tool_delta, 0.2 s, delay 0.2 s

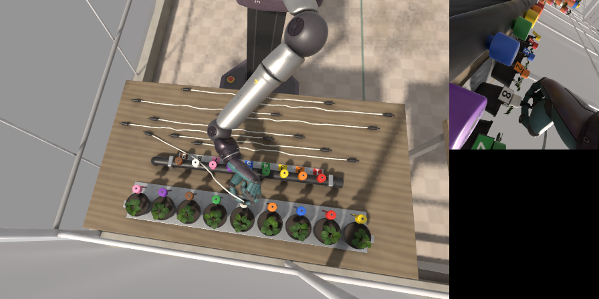R 0 789 86, -22 22 -95, 97 -7 -24, 0, tips 15 38 106, 18 58 109, 6 46 61, -10 44 55, -22 43 50. Base. Camera 909, -7 95 32, 100 7 0

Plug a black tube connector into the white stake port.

R500499501500500500504t500496500i499505499m500500501r500500500l500499501 B500500500
